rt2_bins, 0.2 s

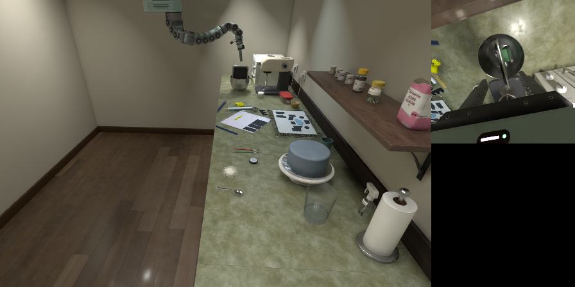R 769 6 1230, 15 -8 -98, 2 100 -8, 78. Base. Camera 637 -2578 1727, -4 86 -50, 100 5 0

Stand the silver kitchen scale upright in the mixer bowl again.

0 129 128 137 129 113 129 0 128 128 128
